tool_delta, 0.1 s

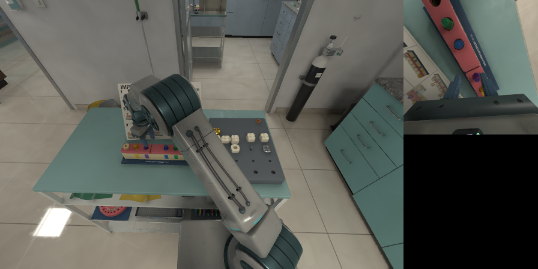R -246 611 506, -1 100 -1, -41 -1 -91, 42. Base. Camera 736, 0 75 66, 100 0 0

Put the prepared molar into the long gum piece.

R555474499500501517500 B500500500
